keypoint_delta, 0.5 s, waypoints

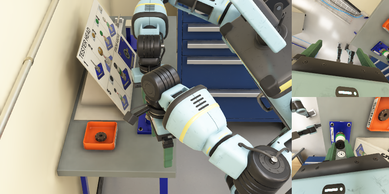R -14 987 1264, 0 100 0, -98 0 -20, 27. L 14 880 926, 0 100 0, -24 0 97, 110. Base. Camera 1091, -2 61 79, 100 3 0

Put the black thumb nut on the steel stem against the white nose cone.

R500502500511500502489500498 L500500500 B500500500
